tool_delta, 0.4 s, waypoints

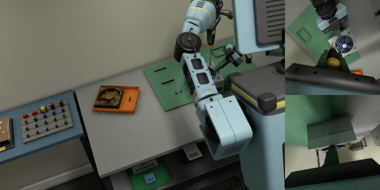R 233 1122 1232, -78 59 -20, 24 0 -97, 0. L 205 970 1278, 1 100 0, -49 0 -87, 31. Base. Camera 1235, -9 71 69, 99 13 0

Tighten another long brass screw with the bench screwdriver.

R507500504499502501500 L498502503500500576469 B500500500
